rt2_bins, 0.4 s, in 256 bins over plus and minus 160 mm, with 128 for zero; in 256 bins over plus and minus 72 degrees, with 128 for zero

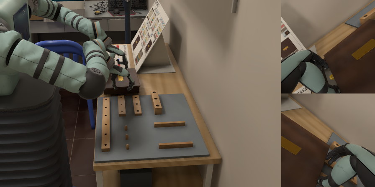R 423 67 57, 0 14 -99, 99 -11 -2, 40, tips 10 15 104, 19 70 105, 5 66 105. L 417 260 52, 2 -20 -98, -100 -6 0, 31, tips 9 -10 104, 11 -70 105, 5 -36 61. Base. Camera 391 -1082 661, 8 87 -48, 100 -9 0

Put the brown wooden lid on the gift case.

0 128 127 123 128 128 128 110 128 126 128 128 129 129 128 129 128 128 128 123 128 129 128 155 128 128 128 128 128 128 128 128 128 128 128 128
